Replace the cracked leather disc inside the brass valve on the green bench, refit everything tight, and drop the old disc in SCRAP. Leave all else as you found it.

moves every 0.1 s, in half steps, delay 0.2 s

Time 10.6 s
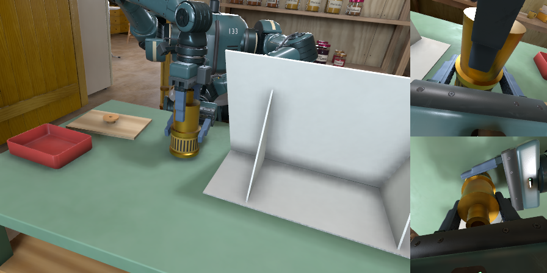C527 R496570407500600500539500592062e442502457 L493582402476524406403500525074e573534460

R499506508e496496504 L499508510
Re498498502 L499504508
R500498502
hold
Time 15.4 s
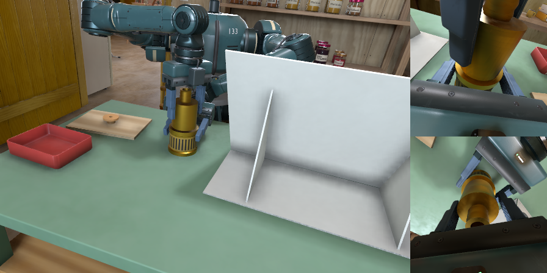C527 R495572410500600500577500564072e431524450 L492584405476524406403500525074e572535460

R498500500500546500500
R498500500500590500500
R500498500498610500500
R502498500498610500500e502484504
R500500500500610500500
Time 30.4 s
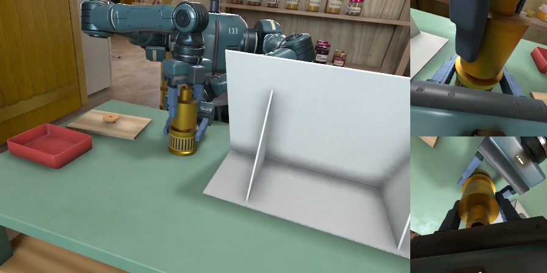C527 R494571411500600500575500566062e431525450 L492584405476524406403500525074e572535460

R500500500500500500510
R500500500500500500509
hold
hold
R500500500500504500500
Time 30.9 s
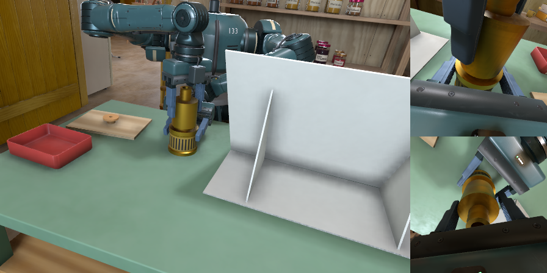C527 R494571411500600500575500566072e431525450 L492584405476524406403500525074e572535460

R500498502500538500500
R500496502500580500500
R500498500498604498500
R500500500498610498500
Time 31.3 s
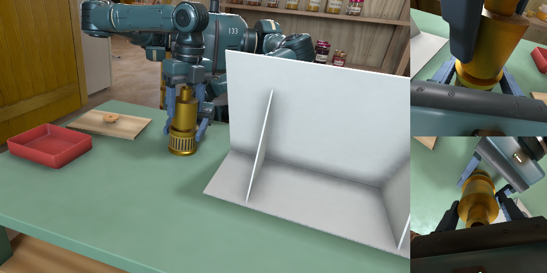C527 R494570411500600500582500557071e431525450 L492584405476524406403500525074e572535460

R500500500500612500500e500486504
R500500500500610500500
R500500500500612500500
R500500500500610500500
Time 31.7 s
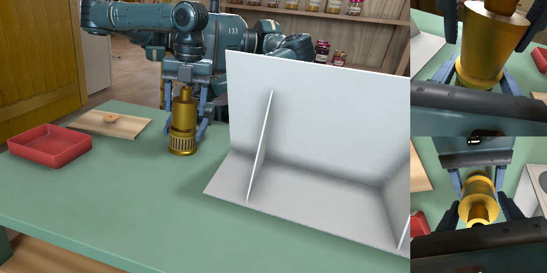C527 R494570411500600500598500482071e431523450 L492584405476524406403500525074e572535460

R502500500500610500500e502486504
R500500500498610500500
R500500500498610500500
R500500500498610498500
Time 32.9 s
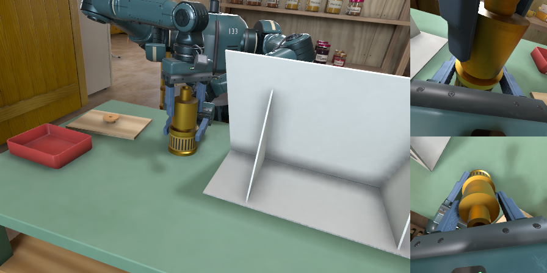C527 R494570411500600500412500452071e432515453 L492584405476524406403500525074e572535460

R500500500498610500500
R500500500500612500500
R500500500500612500500
R500500500500610500500e509478509
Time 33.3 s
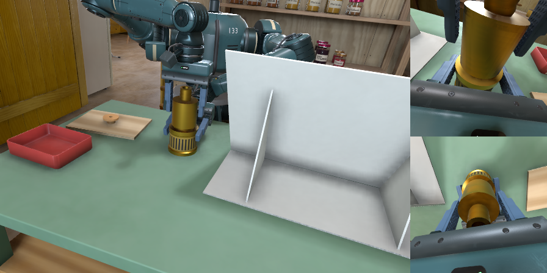C527 R494571411500600500405500532071e433511454 L492584405476524406403500525074e571535460

R500500500500608500500
R500500500498610500500
R500502498498610500500
R500502500500608500500
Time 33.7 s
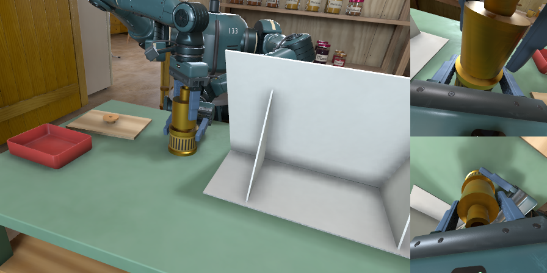C527 R494571411500600500459500591071e434507455 L492584405476524406403500525074e572535460

R500500500500586498500
R500500500500556498500
R500500500500528500500
hold
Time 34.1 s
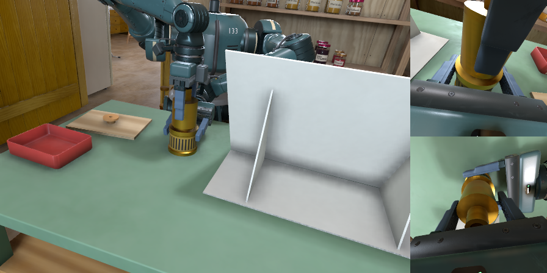C527 R494571411500600500532500595071e436504457 L492584405476524406403500525074e571535460

hold
R500500500500500500482
hold
hold
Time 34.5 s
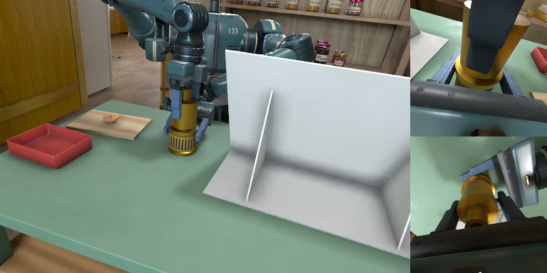C527 R494571411500600500544500590071e436503457 L492584405476524406403500525074e572535460

hold
hold
hold
R502500502500454500500e498504498
R502500502502408500500
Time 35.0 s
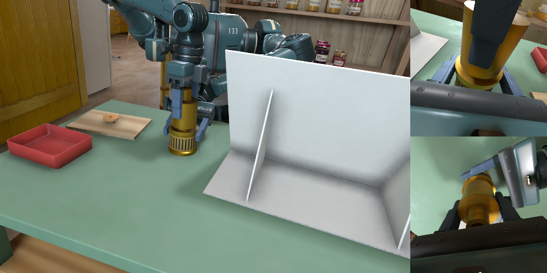C527 R494571411500600500544500590062e436503457 L492584405476524406403500525074e572535460

R500500502502388500500
R500500502502386502500
R500498502502388502500
R500498502502390502500
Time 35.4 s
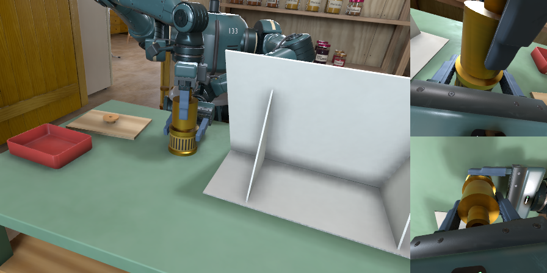C527 R494571411500600500492501600062e435505456 L492584405476524406403500525074e572535460

R500498502502390502500
R500498502500390502500e497512494
R500498502500388502500
R500498500500390502500
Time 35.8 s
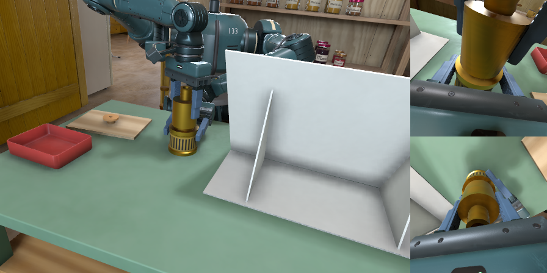C527 R494571411501600500422501562062e433510454 L492584405476524406403500525074e572535460

R500498500500388502500
R500498500500390502500
R500498500500388502500
R500496500500388502500e500508498
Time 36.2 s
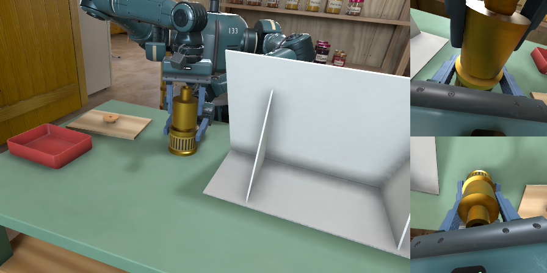C527 R494571411501600500401501484062e431514453 L492584405476524406403500525074e572535460

R500496500498388502500
R500496500498388502500
R500496500498390502500
R500496502500388502500
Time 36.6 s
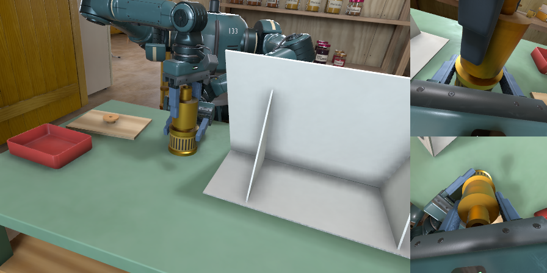C527 R494571411501600501445501416062e431517452 L492584405476524406403500525074e572535460

R500498500500388500500
R500498500502388500500e498508498
R500498500502390500500
R500496500500390500500
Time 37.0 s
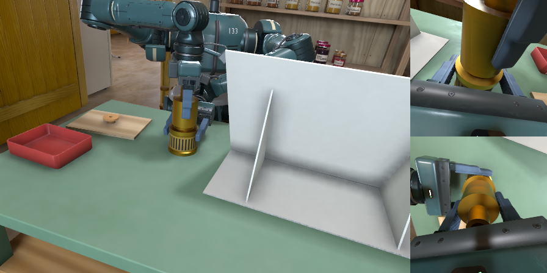C527 R494570411500600500525500403062e431520451 L492584405476524406403500525074e572535460

R500498502500388500500
R500498502500388500500
R500498500500388500500
R500496500500388502500e504504498
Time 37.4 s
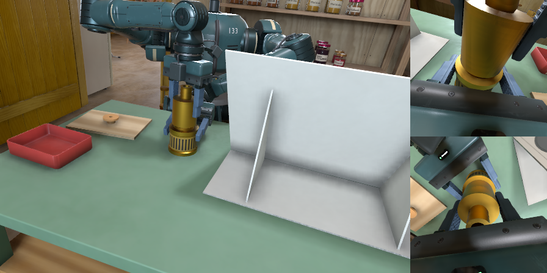C527 R494570411500600500588500452062e430522451 L492584405476524406403500525074e572535460

R500496500502388502500
R500496500502394500500
R500498500500420500500
R500498500500450500500
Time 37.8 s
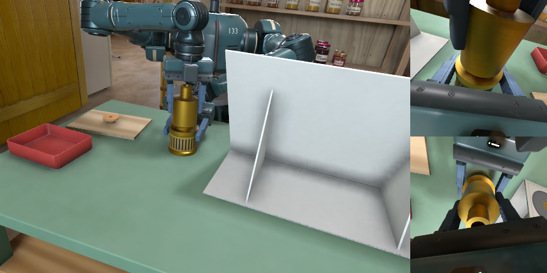C527 R494570411500600500595500532062e431524450 L492584405476524406403500525074e572535460

R500498500500476500500
R500498500
hold
hold
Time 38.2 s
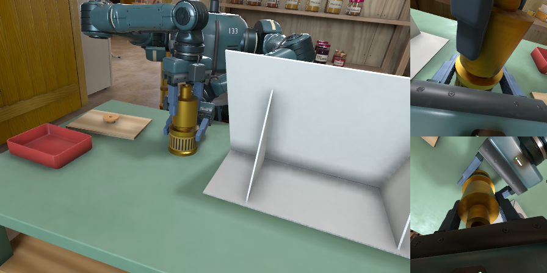C527 R494570411500600500573500568062e430526450 L492584405476524406403500525074e572535460

R500478500500512500500
R500458500500522500500
R500442500500530500500
R500438500500532500500
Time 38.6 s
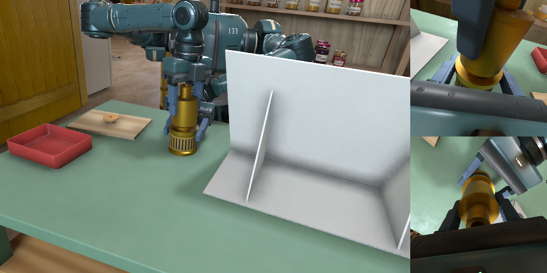C527 R494568411500600500575500566062e431525450 L492584405476524406403500525074e572535460

R500436500500534500500e511462509
R498446496500534500500
R482476477500534500500
R468512459500532500500
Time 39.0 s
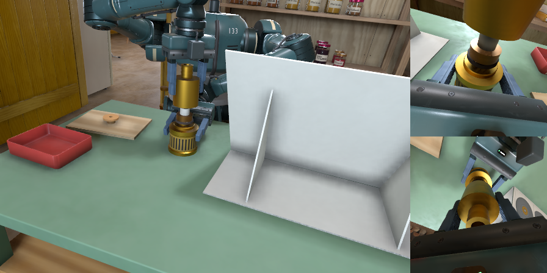C527 R494556411500600500588500547062e433518451 L492584405476524406403500525074e572535460

R457540443500532500500
R450552434498534500500
R446560432500534500500
R448562434500534500500
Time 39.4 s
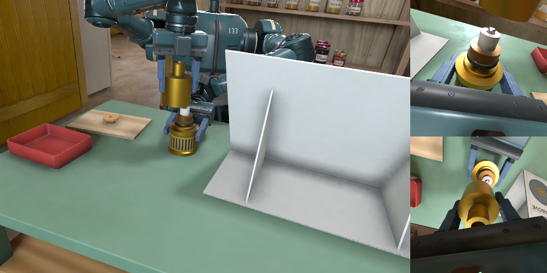C527 R489556403500600500597500524062e433519451 L492584405476524406403500525074e572535460

R457562443498534502500
R466564457498534502500
R480568476498532500500
R491572489500532500500
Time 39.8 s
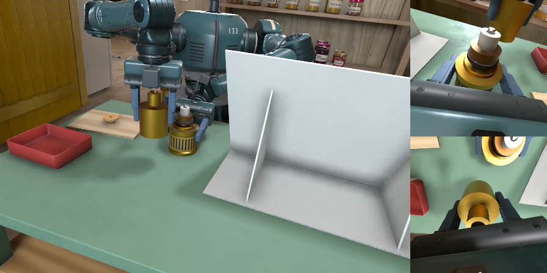C527 R478570389500600501600500498062e433526449 L492584405476524406403500525074e572535460

R498558496500526500500
R500542498500518500500
R500526500498508500500
R500518502
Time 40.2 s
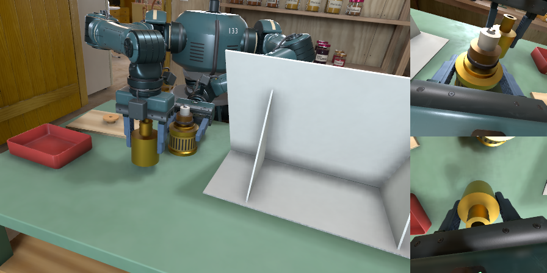C527 R475585385500600501597500475062e433533448 L492584405476524406403500525074e572535460

hold
hold
R500502500500500500516
R500496500500502500500
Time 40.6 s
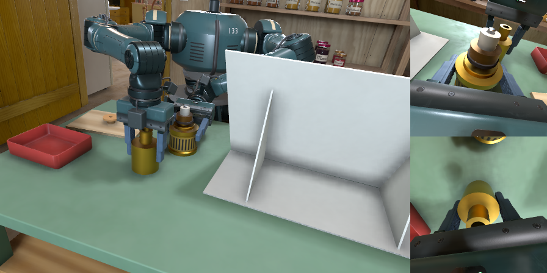C527 R475589385500600500596500471062e432534448 L492584405476524406403500525074e572535460

R500482500500508500500
R500464500500516500500
R500446500500526500500
R502432502500532500500
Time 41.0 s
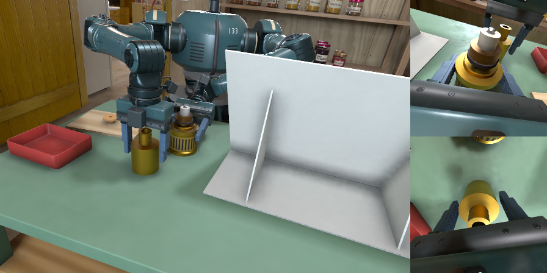C527 R475587385500600500595500469078e433534448 L492584405476524406403500525074e572535460

R504430504500534500500
R509436509500534500480
R518452525500534500500e499466508
R531464539500534500500
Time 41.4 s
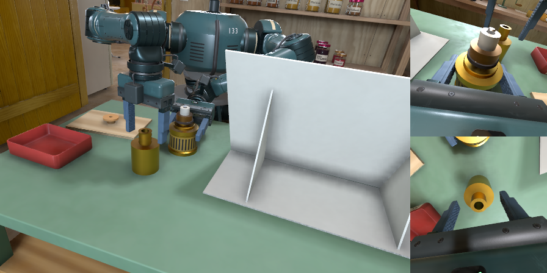C527 R475574386500600500586500449078e434528448 L492584405476524406403500525074e571535460

R538474549500534500500
R541482555500532500500
R543484557500534500500
R545484556500534500500
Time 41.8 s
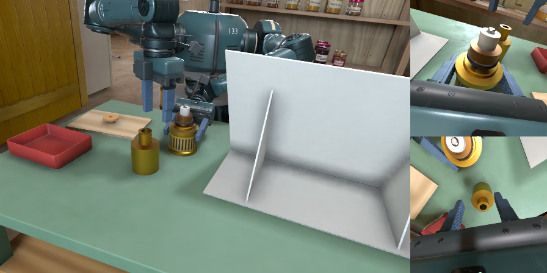C527 R481565394500600500570500429058e433522450 L492584405476524406403500525074e572535460

R545484556500534500500
R540490551500532498500
R527508534502522498500
R514522519502510500500
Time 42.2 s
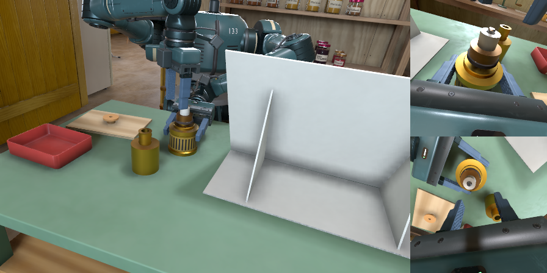C527 R491562406499600499550500414058e432518451 L492584405476524406403500525074e572535460

R505520508
hold
hold
hold
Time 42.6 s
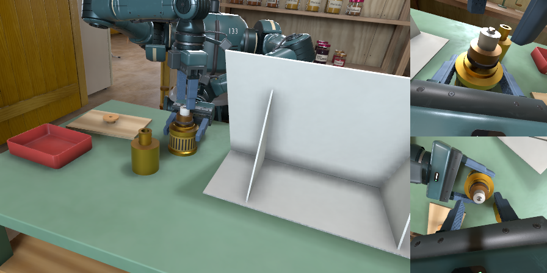C527 R494565411500600500541500409058e432519451 L492584405476524406403500525074e572535460

hold
hold
R500500498
hold
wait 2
